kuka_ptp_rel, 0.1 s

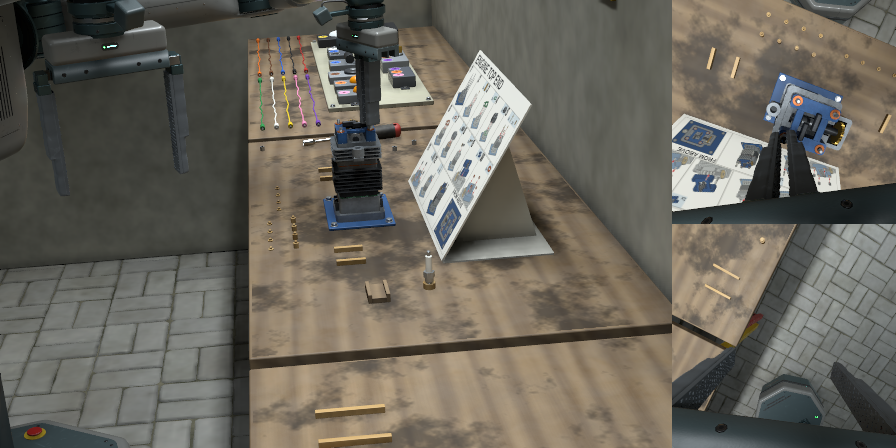R joints 116 35 -107 52 -72 102 -124, 732 -405 349, 0 1 -100, -64 -77 0, 128. L joints 94 45 -83 78 -89 100 91, 694 369 199, -1 -1 -100, -85 52 0, 9. Torso joints 657. Base. Camera 1492 -1371 734, -42 83 -36, 90 43 -6

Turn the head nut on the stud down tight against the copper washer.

L: PTP_REL {A1 -0.08, A2 0.07, A3 0.15, A4 0.26, A5 -0.24, A6 0.01, A7 -11.73}
L: GRIP(0.1)
